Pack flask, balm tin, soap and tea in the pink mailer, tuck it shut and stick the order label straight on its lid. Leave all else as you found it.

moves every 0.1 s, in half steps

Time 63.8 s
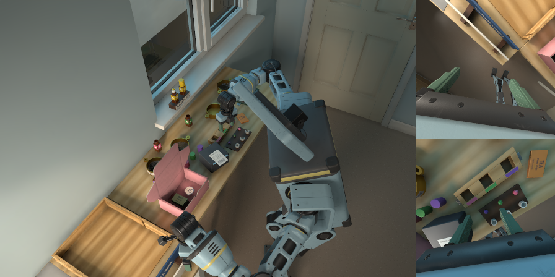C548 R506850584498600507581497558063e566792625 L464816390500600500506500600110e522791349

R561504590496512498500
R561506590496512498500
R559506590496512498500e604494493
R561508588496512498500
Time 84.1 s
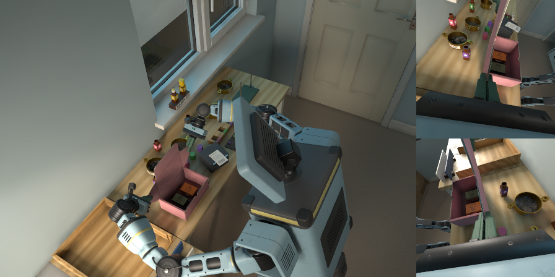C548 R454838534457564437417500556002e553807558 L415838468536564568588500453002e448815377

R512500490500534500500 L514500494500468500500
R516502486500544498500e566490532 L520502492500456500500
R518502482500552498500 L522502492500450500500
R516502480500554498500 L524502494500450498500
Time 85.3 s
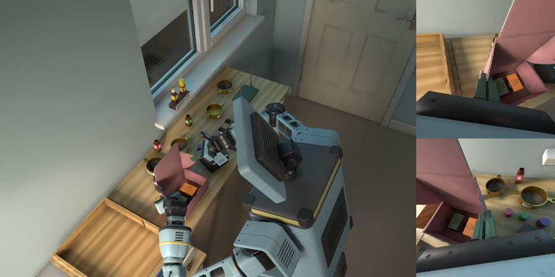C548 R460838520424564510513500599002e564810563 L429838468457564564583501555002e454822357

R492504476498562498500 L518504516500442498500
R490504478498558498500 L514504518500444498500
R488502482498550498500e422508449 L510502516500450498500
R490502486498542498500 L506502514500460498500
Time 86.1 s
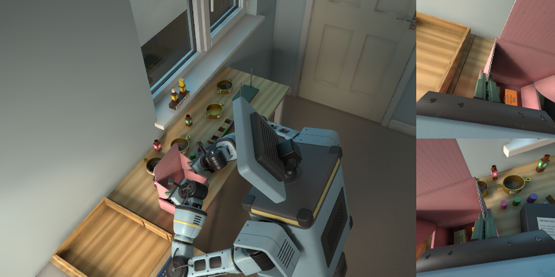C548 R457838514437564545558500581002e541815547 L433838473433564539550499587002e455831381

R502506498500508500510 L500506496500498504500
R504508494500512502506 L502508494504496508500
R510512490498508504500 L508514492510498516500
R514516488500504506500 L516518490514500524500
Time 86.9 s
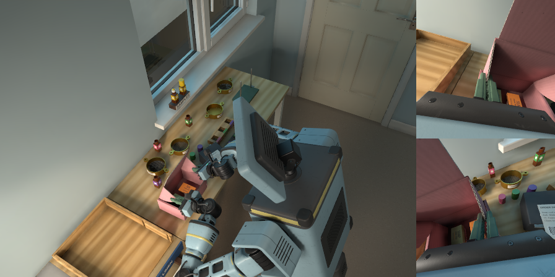C548 R463845511434557548562505578007e544821546 L438845469416528547548499588002e461839372

R514528490502498510500 L516532490520500532500e530532472
R514530492500498510500 L514532492520500532500e530530478
R510526494500498508500 L512530494518502528500e526526486
R508522494502498508500 L510526498514502524500e520522492
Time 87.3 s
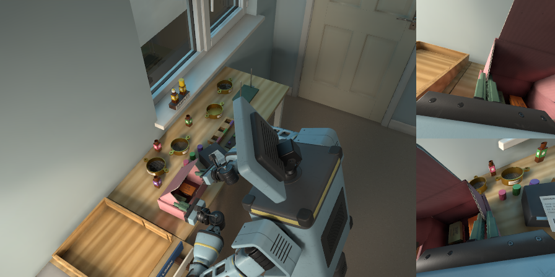C548 R466851509429552548560509579007e547825547 L441851467413501549549498587002e467846367

R504518496 L508520498510500518500e514516498
R502512498 L504514498506500510500
R500504500500500502500 L502508500
L502504500502500500500
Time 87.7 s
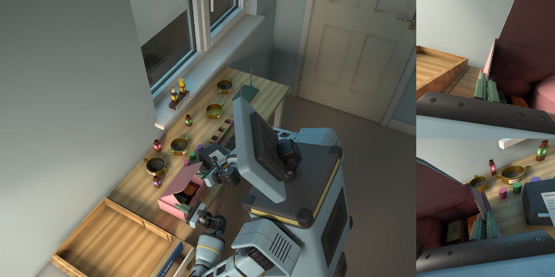C548 R466853509428550548560510580007e548827547 L442853467413493549549498587002e469848367

R500500500
hold
R502498498500500500540
R516484492502498498540
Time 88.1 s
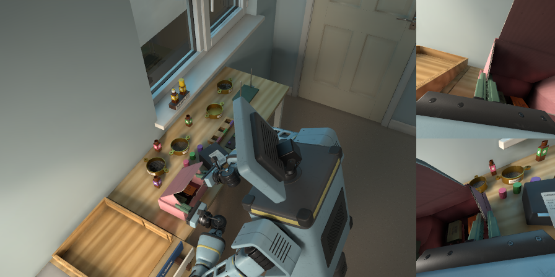C548 R467853508428550548559510580018e548827547 L442853467413493549549498587002e469848367

R530468484504492496540e500482512
R528454482508480486540e498462520
R520448484514468476537e496446524
R508444484518462472500e494438524
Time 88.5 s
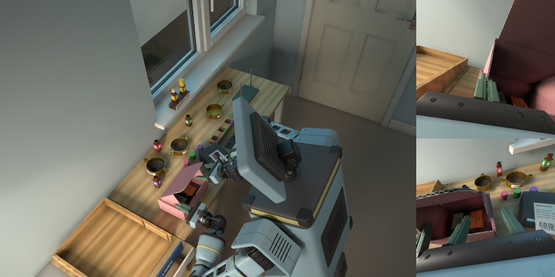C548 R472843505427555539545497589075e548820551 L442853467413493549549498587002e469848367

R504448488520462470500e494436522
R500448488518462470500e494434518
R500448488518462470500
R500444490518462472500
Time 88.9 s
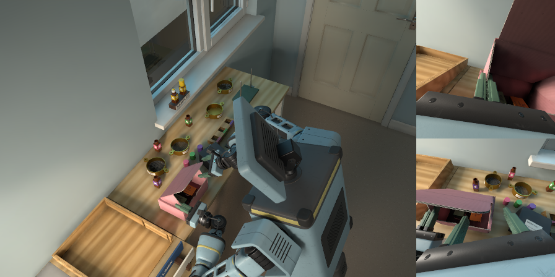C548 R472831502431567527515476596076e547806554 L442853467413493549549498587002e469848367

R502440490520460470500
R500436490520460470500
R498432490518462470500
R500430490518462470500
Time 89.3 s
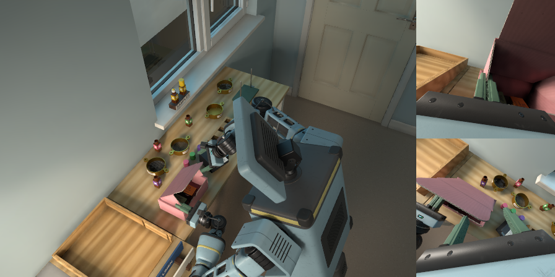C548 R472817500440578519481463591076e545792555 L442853467413493549549498587002e469848367

R500430488520462470500e484428486
R494438488520460470500
R486452490518462470500
R472478488518462472500
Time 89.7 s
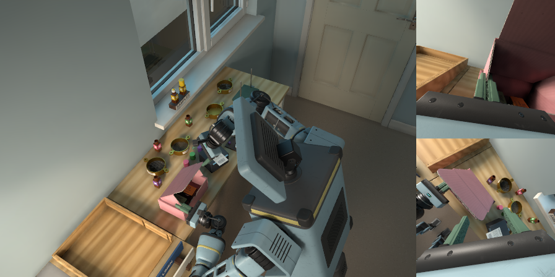C548 R470805498453587515449460576076e540779551 L442853467413493549549498587002e469848367

R458504488518462472500
R444534488518464472500
R438554490518466476500
R444556490514472482500
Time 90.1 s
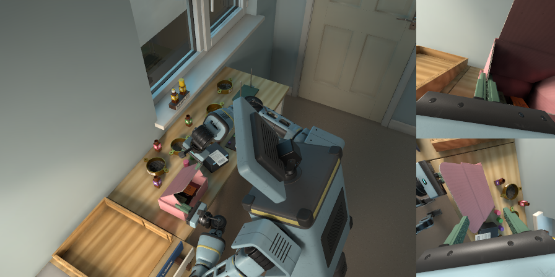C548 R458813496467593516424464554076e531778541 L442853467413493549549498587002e469848367

R458546492510480486500
R488538490506490492500
R514534486
R526536486
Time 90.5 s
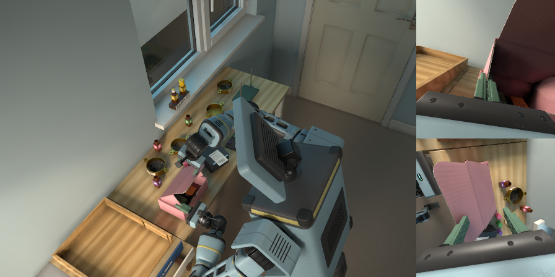C548 R457820493471594517419466547076e527781537 L442853467413492549549498587002e469848367

R528546486
R520556490e506524510
R512558494 L496498500500500498500
R502556500498500496500
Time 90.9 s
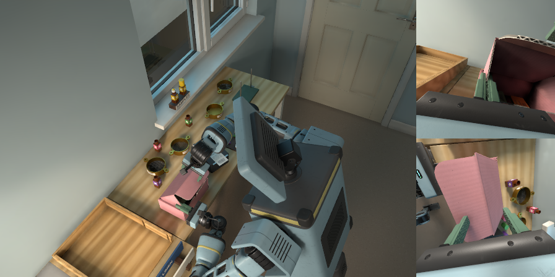C548 R460831491470594517419466547076e528786538 L442854467414492550550498587002e469848367

R494554504496500492500
R490548508494500488500
R486542508490498484500
R484536510486500478500
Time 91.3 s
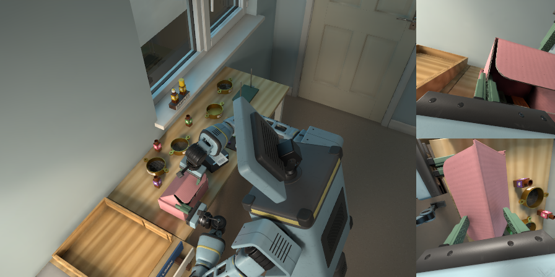C548 R458839492478597513416475548076e527792537 L442854467413493550550498587002e469848366

R482534510484500472500
R484530510484500472500
R488524506486500476500
R492512504492500488500
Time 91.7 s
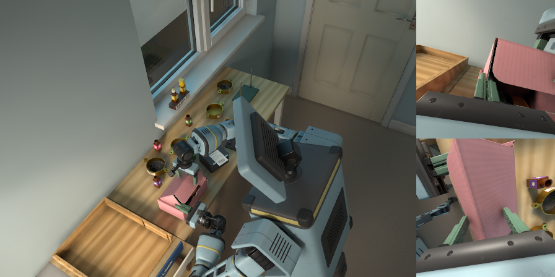C548 R455844494499600501414499550077e523795531 L441853467413494549549498587002e469848367

R498510502496500496497
R500508502500500500508
hold
R502506500500500498500
R502506500500500498490
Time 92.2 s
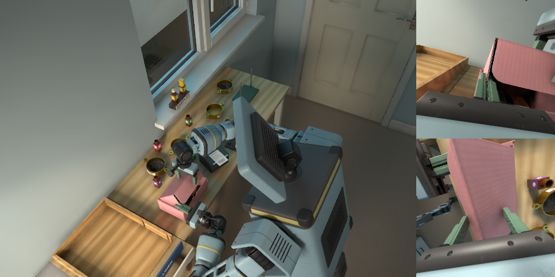C548 R455845494499600500413499550076e523795531 L442854467413494549549498587002e469848367

hold
R502506498498500498505
R502504498498500498508
hold
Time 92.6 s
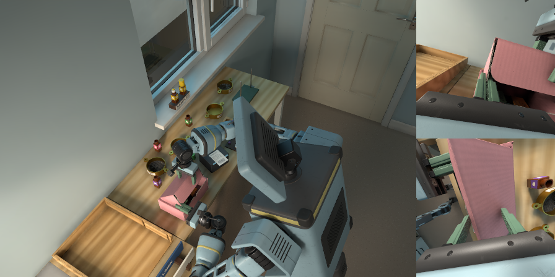C548 R454845495499600500414499550068e523795531 L442854467413494549550497587002e469848366

hold
hold
hold
hold
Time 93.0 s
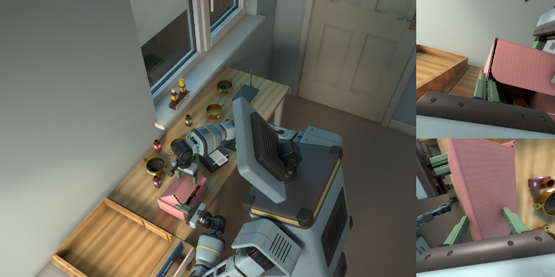C548 R455845494500600500413500550077e523795531 L442853467413494549550497587002e469848366

L498498498500500502512
L498498494
L508500490
L522506486
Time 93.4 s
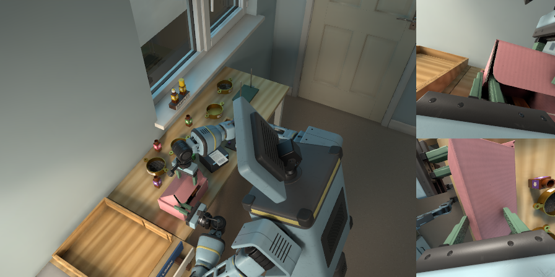C548 R455845494500600500413500550077e523795531 L442853466413493549550498587014e469848365

L546508474
L560506466e518514480
L544504476
L514500490
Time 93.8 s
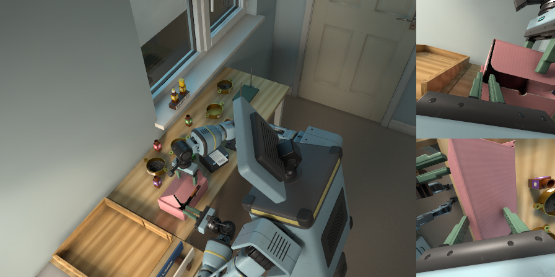C548 R455845494500600500413500550077e523796531 L452854460413493549550498587014e472850362

L500500500
hold
hold
hold
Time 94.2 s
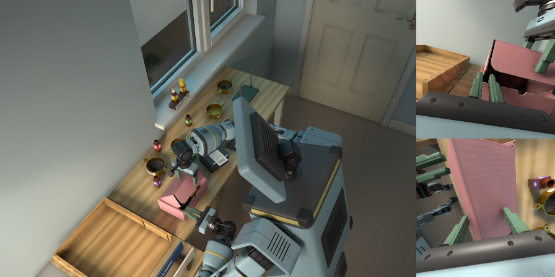C548 R455845494500600500413500550077e523796531 L452854460413493549550498587014e472850362

R494504504500500500490 L522488500488508512526
R492506506502500502490 L542478504474516524500
R498510502502500502493 L552474512466520530500
R504514498502500504500 L552478522462520534500e482484504
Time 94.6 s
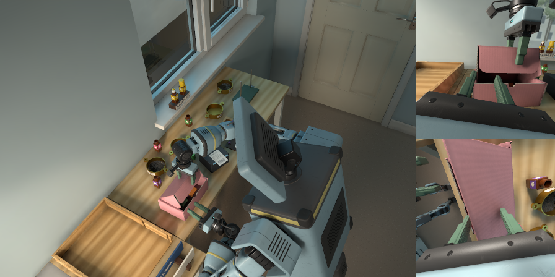C548 R454846495498600501414497550064e523796531 L461850462421490561557523579040e471848360

R510520494504500504500 L550486536462522534500e480484516
R512522492504500504500 L548492548462522534500e480488524
R512524492502500504500e508506510 L546496556462522534500e482490534
R512524494 L544500560462522534500e480488540
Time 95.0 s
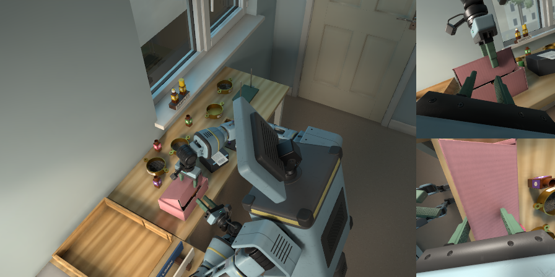C548 R456849494493600504414492550064e524797533 L471848472435490575558558557040e467846365

R510522496 L544502562462522534500e478486544
R508522496 L544504562462522534500e478482548
R506520496 L542502562462524534500e476478552
R504518498 L542502562460524534500e476474558
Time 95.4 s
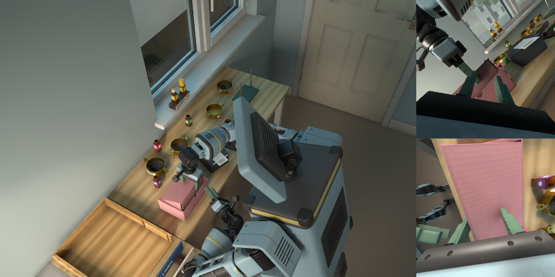C548 R457852493493600504414492550064e525798534 L481849486450499587547584528040e462842376

L544506560460522534500e478472564
L544504560462522534500e480466570
L542506560462522534500e480458574
L538504560462522534500
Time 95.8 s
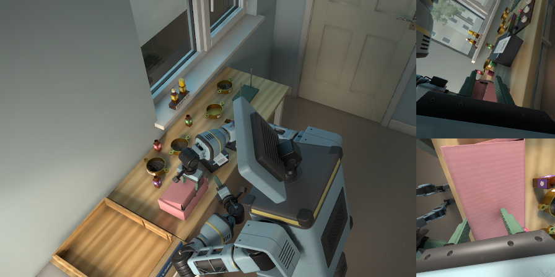C548 R458853493493600504414492550064e525799534 L490850499463513592525597496040e458835390

L534502560460522534500
L532500560460522534500
L526498560460522534500e491422586
L520496560462522532500e497412584
